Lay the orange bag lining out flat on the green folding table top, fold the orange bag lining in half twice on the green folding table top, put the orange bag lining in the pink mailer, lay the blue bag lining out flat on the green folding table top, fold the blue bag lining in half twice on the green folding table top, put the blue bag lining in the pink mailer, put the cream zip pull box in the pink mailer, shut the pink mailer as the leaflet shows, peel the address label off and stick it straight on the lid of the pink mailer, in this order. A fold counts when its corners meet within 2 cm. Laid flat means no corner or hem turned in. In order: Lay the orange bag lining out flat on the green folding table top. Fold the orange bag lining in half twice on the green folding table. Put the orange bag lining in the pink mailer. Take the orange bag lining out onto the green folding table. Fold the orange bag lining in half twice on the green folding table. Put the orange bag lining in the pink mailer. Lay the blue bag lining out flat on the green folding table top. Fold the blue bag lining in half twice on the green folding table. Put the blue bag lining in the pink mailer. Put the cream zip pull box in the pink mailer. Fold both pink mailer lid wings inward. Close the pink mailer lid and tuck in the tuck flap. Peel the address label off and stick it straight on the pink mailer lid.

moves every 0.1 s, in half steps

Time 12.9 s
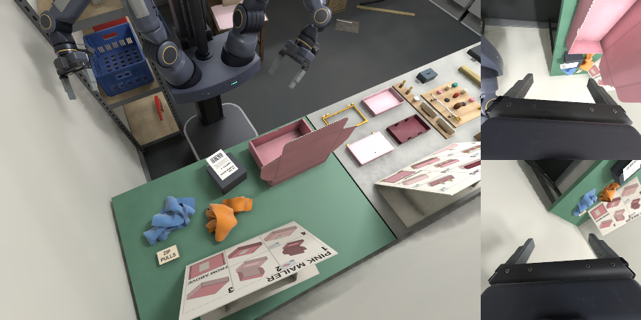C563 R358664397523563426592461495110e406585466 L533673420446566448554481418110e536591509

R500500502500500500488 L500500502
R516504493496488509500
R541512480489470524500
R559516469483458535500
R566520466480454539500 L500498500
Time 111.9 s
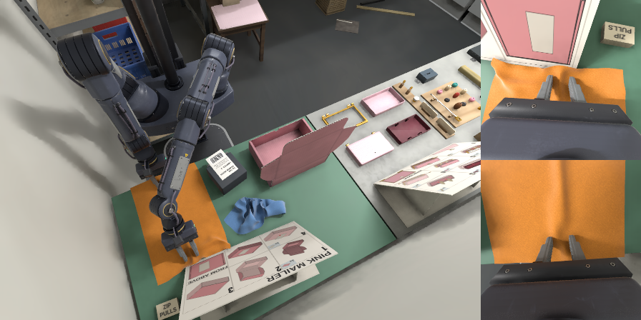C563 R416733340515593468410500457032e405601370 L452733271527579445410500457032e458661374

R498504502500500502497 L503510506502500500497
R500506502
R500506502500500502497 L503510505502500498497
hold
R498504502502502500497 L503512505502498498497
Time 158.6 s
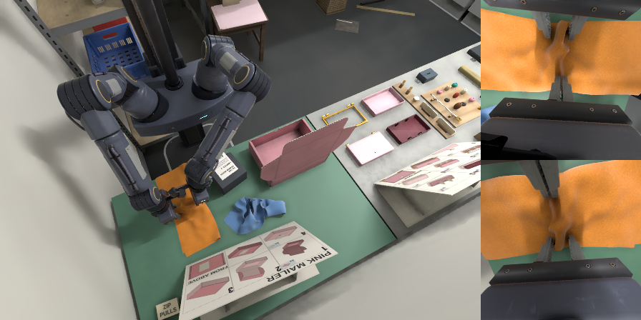C563 R433733311514599507545500411031e402615352 L451732323478597489455500589002e506639385

R499506504500500500497
hold
R499508504500500500497
hold
R500506502502500500497
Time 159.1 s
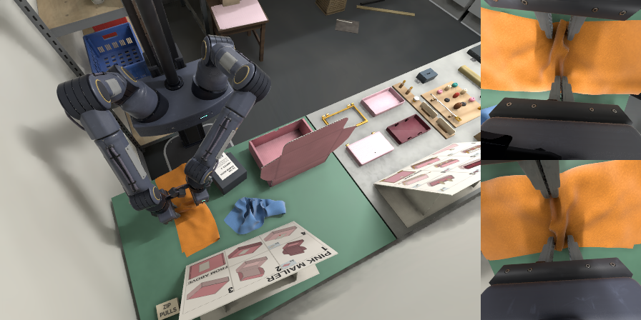C563 R433733311514599507545500411026e402615352 L451732323478597489455500589002e506639385

hold
R500506502500500500497
hold
R497506504500500500497
hold
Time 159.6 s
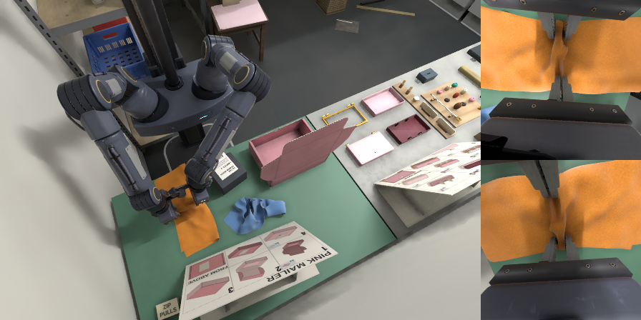C563 R433733311514599507545500411018e402615352 L451732323478597489455500589002e506639385

R497506504500500500497
hold
R499508504500500500497
hold
R498506502500500500497
hold
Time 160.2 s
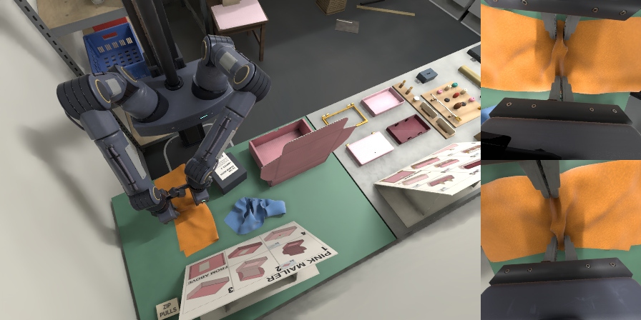C563 R433733311514599507545500411013e402615352 L451732323478597489455500589002e506639385

R500506502500500500497
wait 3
R500498502
hold
R500500502500500500497
hold
R500498502
hold
